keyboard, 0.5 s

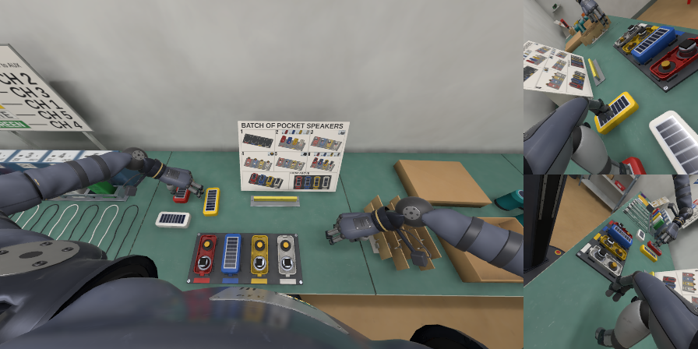R 265 593 160, 0 100 0, -100 0 0, 52, tips 15 13 124, 24 80 126, 6 80 126, -10 40 66, -21 39 60. L -294 610 340, 1 100 0, -100 1 2, 82, tips 15 2 124, 24 -95 125, 6 -95 125, -10 -40 65, -21 -39 59. Base. Camera 681, 0 81 58, 100 0 0

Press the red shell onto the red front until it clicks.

R> x1 L> a48 f24 w52
